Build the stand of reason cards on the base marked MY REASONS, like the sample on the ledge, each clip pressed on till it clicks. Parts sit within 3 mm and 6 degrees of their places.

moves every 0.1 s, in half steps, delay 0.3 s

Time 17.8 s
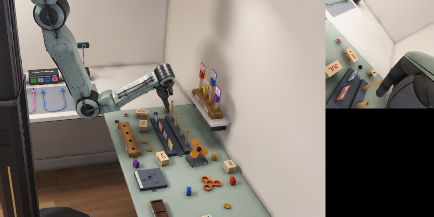C530 R520737674528595514479492597015t520532648i520580650m508552590r487549579e438722634

R500536500e500540500
R500536500e500540500
R500540500e500540500
R500540500e500540500
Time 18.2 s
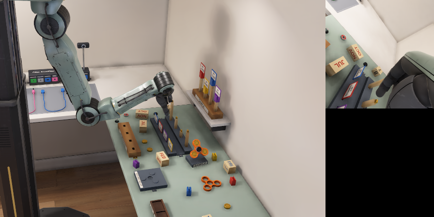C530 R520746674528595514479492597015t520532648i520580650m508552590r487549579e438730634

R500540500e500540500
R500538500e500540500
R500538500e500540500
R500532500e503540499
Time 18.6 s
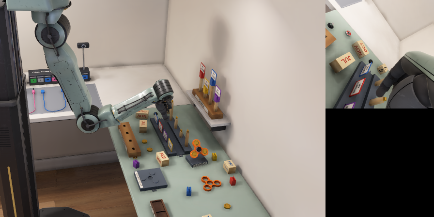C530 R520755674528595514479492597015t520532648i520580650m508552590r487549579e438739634

R500522500e506534499
R500510500
hold
hold
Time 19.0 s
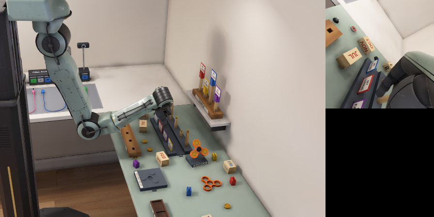C530 R520763674529595514479492597015t520532648i520580650m508552590r487549579e438748634

hold
hold
R522502503
R548504508
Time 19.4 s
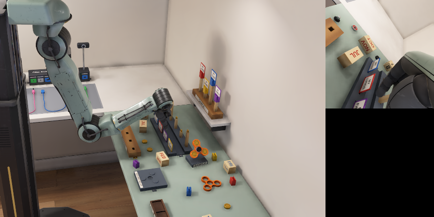C530 R520764674529595514479492597015t520532648i520580650m508552590r487549579e439750634

R569508512
R575514514
R559518513
R537520510
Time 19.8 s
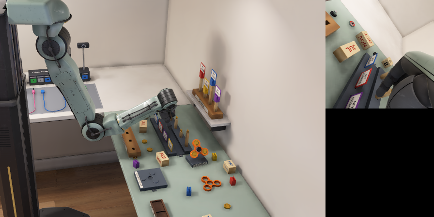C530 R526764675528595514479492597015t520532648i520580650m508552590r487549579e443749635

R516514506
hold
hold
hold
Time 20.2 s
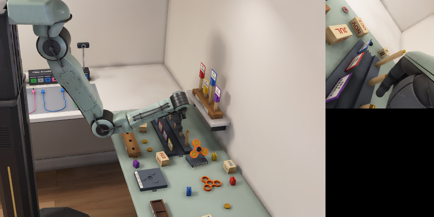C530 R538768678528595514479492597015t520532648i520580650m508552590r487549579e453744636

R504516501
R509532504i500499500
R509536504t500504500i500496500
R509532504
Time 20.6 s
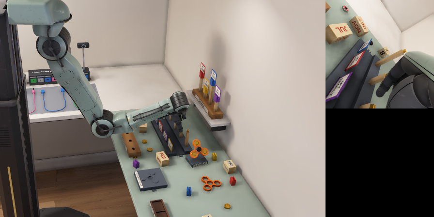C530 R538769678529595514479492597015t520532648i520580650m508552590r487549579e452744636

R508524503i500496500
R505516503t500503500i501496500
R502508501i501496500
Rt500502500i501496500
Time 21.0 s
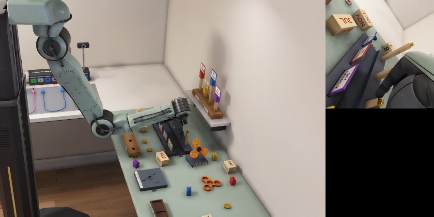C530 R540777679528595514479492597010t520536648i521576650m508552590r487549579e452744636

Rt499503500i500496500
Ri500496500
R500498500t500500501i499500500
R500490500t501505499i501493498m500500499r500500499
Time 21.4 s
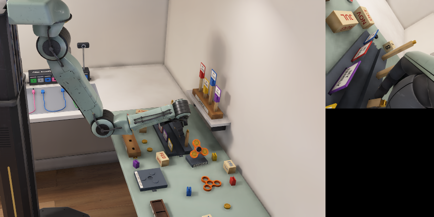C530 R541778679528595514479492597005t520538648i522572650m508552590r487549579e452744636

R500480500t502514496i503485495m500499496r500500497
R500472500t502520493i503480492r500500496
R500470500i503481492m500500496
R500478500t502520493i503480492m500500496r500500497
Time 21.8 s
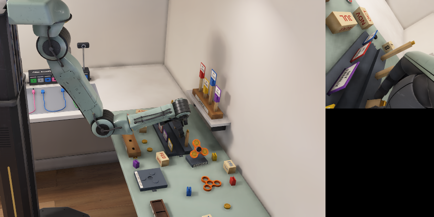C530 R541776679529595514479492597004t519539649i521570650m508552589r487549579e452744636

Rm500500496r500500497
Rm500500496r500500497
Rm500500496r500501497
R500496500m500500496r500501497
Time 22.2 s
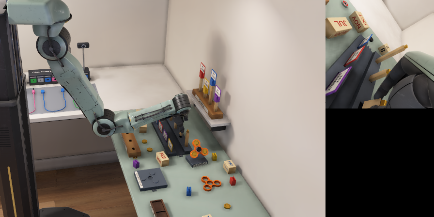C530 R540771679529595514479492597001t519540648i522569650m508552584r487549575e454744636

R500472500
R496448499m500501497r500501497
R468440501498500499500
R437446501
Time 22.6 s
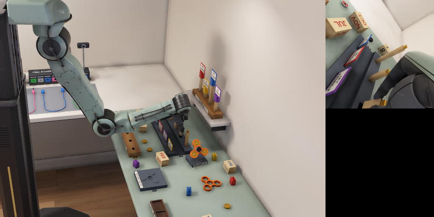C530 R540771679528595514479492597001t519540648i522569650m508552579r487550571e454744636

R411470503498502499500m500501498r500502499
R397494503496500499500
R390510503
R390514503497500501500
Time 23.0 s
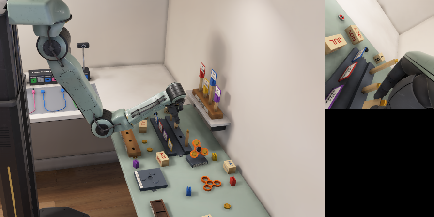C530 R531758679530595513479494598002t519540648i522569650m508553577r487550568e452745637

R390514503497500501500
R390514503497500501500
R390516503497500501500
R392516503497500501500
